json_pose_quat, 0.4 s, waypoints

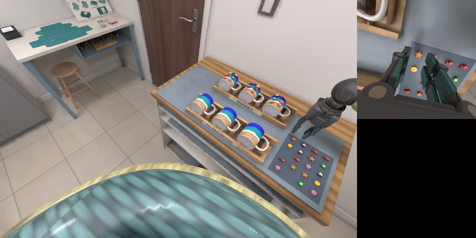R 703 -252 883, 0 1 -100, -24 -97 -1, 32. Base. Camera 114 37 1436, 52 31 -80, 52 -86 0
{"arm": {"position": [0.703, -0.252, 0.883], "rotation": [0.005, -0.993, 0.119, 0.001], "gripper": 0.032}, "base": [0.000, 0.000, 0.000]}

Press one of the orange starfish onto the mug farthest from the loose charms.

{"arm": {"position": [0.704, -0.264, 0.846], "rotation": [0.002, -0.993, 0.118, -0.003]}}
